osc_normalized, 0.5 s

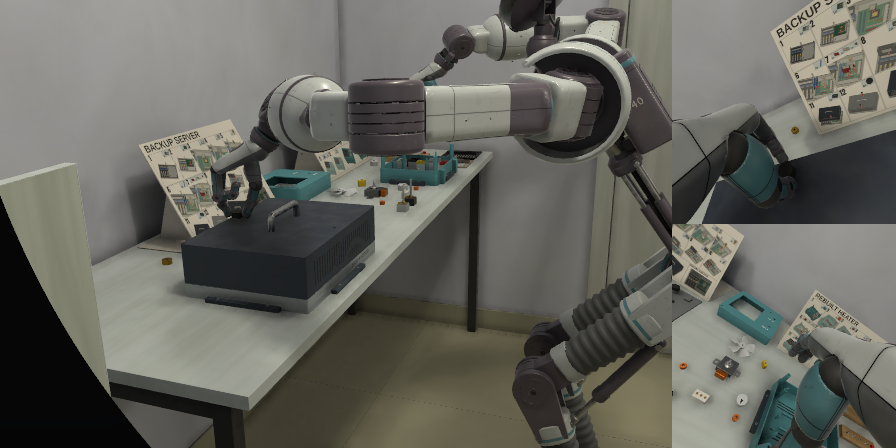R 581 -464 1014, 0 0 -100, 100 0 0, 119, tips 21 -28 143, 30 144 145, 6 145 145. L 763 354 918, 3 2 -100, -96 -27 -4, 10, tips 22 -37 153, 24 -80 155, 9 -55 87. Base. Camera -32 1628 1325, 38 -88 -29, -92 -39 -4

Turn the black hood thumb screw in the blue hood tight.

[0.000, 0.000, 0.000, 0.000, 0.000, 0.000, -1.00, 0.000, 0.000, 0.000, 0.000, 0.000, 0.000, 0.000, 0.000, 0.000, 0.000, 0.000, 0.000, 0.000, 0.000, 0.000, 1.00, -0.051, -0.020, -0.001, 0.043, 0.021, -0.006, 0.000, 0.000, 0.000, 0.000, 0.000, 0.000]
